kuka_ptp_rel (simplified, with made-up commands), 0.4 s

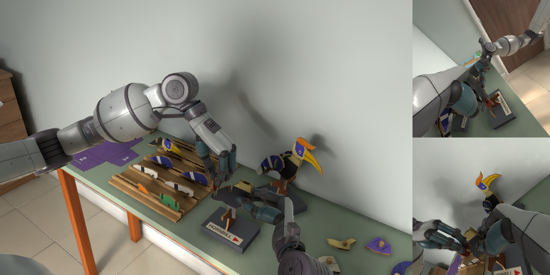R joints 40 31 -4 117 81 -43 51, 696 -129 139, 7 99 -8, 100 -8 -5, 1, tips 21 45 153, 33 65 155, 9 67 154. L joints 94 28 -49 103 86 -82 -28, 692 -40 169, 5 -7 -100, 1 100 -7, 0, tips 21 -47 153, 33 -67 154, 10 -67 155. Torso joints 347. Base. Camera 114 -422 697, 70 51 -51, 59 -80 1

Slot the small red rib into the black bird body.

R: GRIP(0.0)
L: PTP_REL {A1 -0.08, A2 -0.02, A3 -0.04, A4 -0.06, A5 -0.07, A6 0.07, A7 -0.08}
